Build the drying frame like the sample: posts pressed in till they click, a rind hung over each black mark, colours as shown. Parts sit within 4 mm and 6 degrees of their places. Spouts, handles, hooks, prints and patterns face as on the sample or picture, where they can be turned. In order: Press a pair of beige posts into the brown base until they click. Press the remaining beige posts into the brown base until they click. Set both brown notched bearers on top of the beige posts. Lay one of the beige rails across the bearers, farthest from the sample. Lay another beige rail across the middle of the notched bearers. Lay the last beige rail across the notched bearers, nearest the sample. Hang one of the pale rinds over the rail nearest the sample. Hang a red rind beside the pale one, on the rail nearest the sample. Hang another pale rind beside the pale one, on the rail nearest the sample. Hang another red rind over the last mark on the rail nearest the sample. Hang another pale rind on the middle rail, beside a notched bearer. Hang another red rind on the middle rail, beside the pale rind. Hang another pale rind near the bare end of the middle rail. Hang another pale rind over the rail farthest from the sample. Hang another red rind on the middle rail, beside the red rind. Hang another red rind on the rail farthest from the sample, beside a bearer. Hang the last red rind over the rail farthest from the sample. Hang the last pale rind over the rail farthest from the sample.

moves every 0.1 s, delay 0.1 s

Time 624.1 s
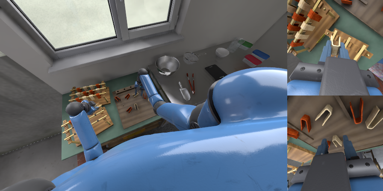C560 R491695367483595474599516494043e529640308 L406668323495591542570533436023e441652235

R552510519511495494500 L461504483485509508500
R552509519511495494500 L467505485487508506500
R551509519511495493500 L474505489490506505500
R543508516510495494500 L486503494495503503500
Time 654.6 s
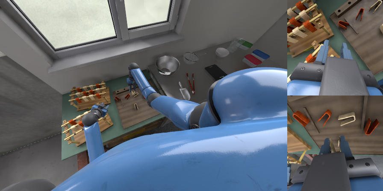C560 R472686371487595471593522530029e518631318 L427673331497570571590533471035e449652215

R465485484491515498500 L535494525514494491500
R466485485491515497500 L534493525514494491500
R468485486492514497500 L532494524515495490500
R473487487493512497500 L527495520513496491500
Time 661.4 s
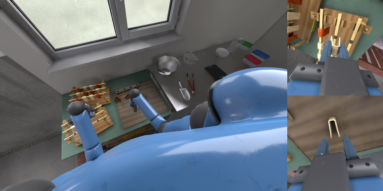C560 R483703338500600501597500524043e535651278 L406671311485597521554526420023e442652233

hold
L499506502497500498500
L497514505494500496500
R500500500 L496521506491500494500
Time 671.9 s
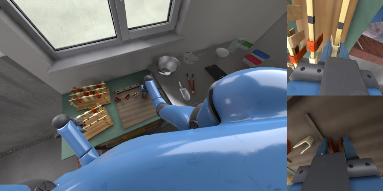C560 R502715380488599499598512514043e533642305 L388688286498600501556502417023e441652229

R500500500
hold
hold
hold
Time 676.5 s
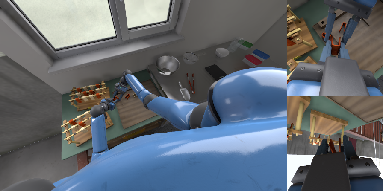C560 R442681346455567441588522459042e512630315 L441675342516571569592514464023e446652225

R502509509501500499500 L497491490499500501500
R504512512505501495500 L490491485496503506500
R507513512509502490500 L482493481493505510500
R508513512511503488500 L475494478491507512500
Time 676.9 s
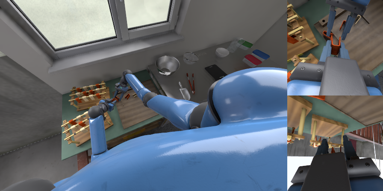C560 R443684350457570443589521459042e511628318 L439673338514573567591517462023e446652224

R509514512512504488500 L470494476490508513500
R509514513512504488500 L466494475490508513500
R510514513512504488500 L464493473489507513500
R510513513513504488500 L463494472489508512500
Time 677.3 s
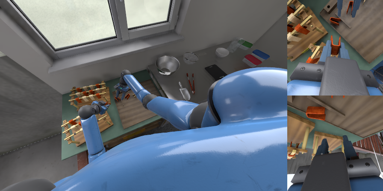C560 R447691355469585459589512457042e511630315 L426670328506583555582527450023e445652226

R511513513513504488500 L463495472489508511500
R511513513513504489500 L463495473488508511500
R510513512513505489500 L464498473488509511500
R510512513513505489500 L466502474488509511500
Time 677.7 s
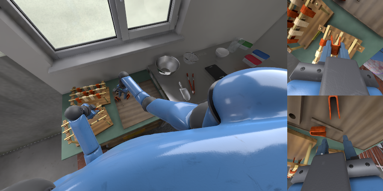C560 R451697361483596478588505453042e510632311 L410667316497592540570531435023e443652229

R510511513512504490500 L468505474488509510500
R509510510510504491500 L473508479489507508500
R506507508509503493500 L480509485492505506500
R503503504 L490505492496503504500
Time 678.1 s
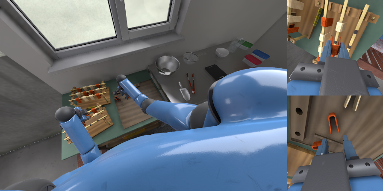C560 R455702367497600496585500447042e509633309 L396669305488596525557527422023e441652231

L497502497
R501500500
L500500500499500500500
hold
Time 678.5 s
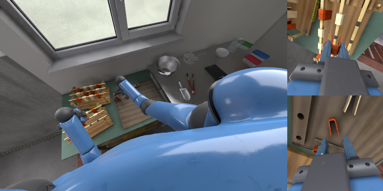C560 R456703368500600500584500446042e509633308 L394671303485596522554526420023e441652231

L500499500
L500500500
L498507502497500498500
R500499500 L497514504494500496500
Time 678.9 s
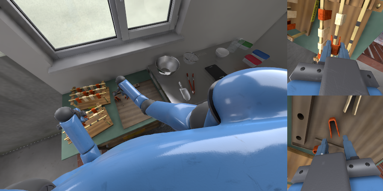C560 R456703368500600500584500446042e509633308 L394671303485597521554526420023e441652231

L496521505491500494500
R500502500 L496527505489500493500
R500513500 L497526504491500494500
R500524500 L499521501493500495500
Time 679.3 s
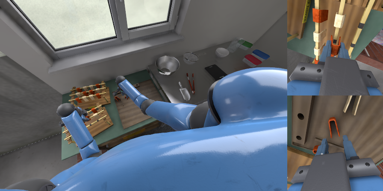C560 R456703368500600500584500446042e508633308 L392680305494599508555510417023e437651238

R500526500 L500516500495500496500
R500523500501499500500 L500512499497500498500
R500513500 L500506500
hold
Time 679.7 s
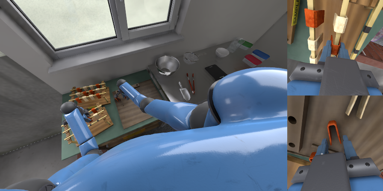C560 R456713368500600500585500447042e506631310 L392688305499600500555500417023e435650241

R500500500 L500501500500500500500
R500500500500500500485 L500501500500500500511
hold
hold
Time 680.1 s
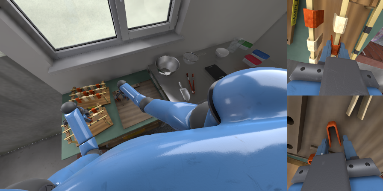C560 R456715368500600501585500447042e506631311 L391688305500600500555500417023e435650241

hold
hold
hold
R500497500 L501497500
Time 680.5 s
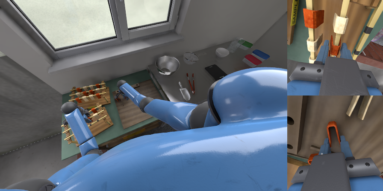C560 R456715368500600501585500447029e506631310 L392689305499600500555500417034e435650241

R500485500 L500487500504500503500
R500475500500499501500 L501477501509501506500
R499479499503494504500 L507477507510507504500
R499487499505488506500 L514481515508514502500
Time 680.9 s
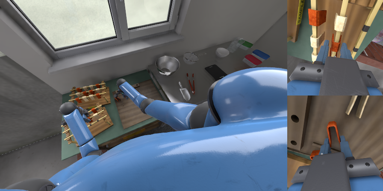C560 R456709368500600501585501448029e508633308 L392683305495600506555508417034e437651238

R499493498507485507500 L519486524506517500500
R498494500508485507500 L523491532504518499500
R498495499508486506500 L525497536501519497500
R498494499508486506500 L527500538499519496500
